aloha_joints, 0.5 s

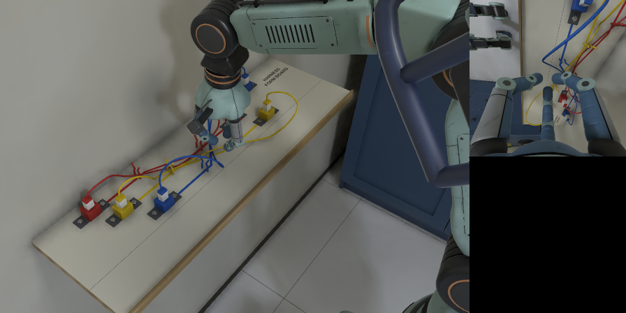R joints -4 1 94 -6 69 31, 448 10 115, 7 -8 -99, 91 -41 9, 18, tips 0 -18 145, 14 8 145, -14 8 145. Torso joints 112. Base. Camera 65 558 728, 39 -60 -70, -84 -55 0
[-0.075, 0.021, 1.642, -0.107, 1.206, 0.537, 0.12, 0.000, -0.018, 0.145, 0.014, 0.008, 0.145, -0.014, 0.008, 0.145, 0.112, 0.000, 0.000, 0.000]

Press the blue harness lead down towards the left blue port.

[-0.129, 0.035, 1.736, -0.129, 1.112, 0.593, 0.17, 0.000, -0.020, 0.146, 0.017, 0.010, 0.147, -0.017, 0.010, 0.147, 0.112, 0.000, 0.000, 0.000]
